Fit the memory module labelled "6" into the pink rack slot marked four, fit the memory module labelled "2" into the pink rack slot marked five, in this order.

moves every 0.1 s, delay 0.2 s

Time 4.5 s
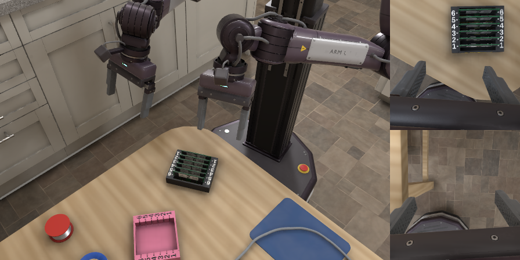C548 R452655414477595480423495564110e492621510 L508649385488593464407503537080e602617410

R484497505497501503500 L484502489495497503500
R489498504498501502500 L491502494497498502500
R494499502499500502500 L496502497
R497499502 L499501499499500501500
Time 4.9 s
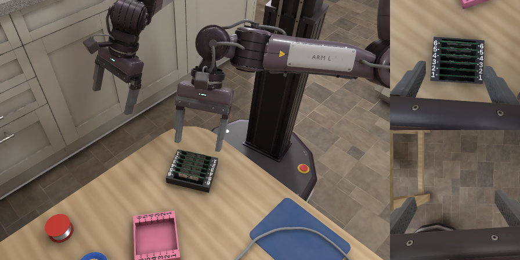C548 R442654417470592474425494566110e490620514 L496650376486586450404501529080e593611398

hold
L501499501500500500500
hold
hold
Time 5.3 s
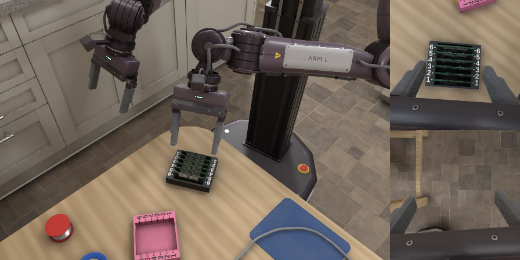C548 R439654418468591473425493566110e490620515 L494650375485584448404500528080e592610396

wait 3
R502499501 L502499501
hold
hold
R501499500
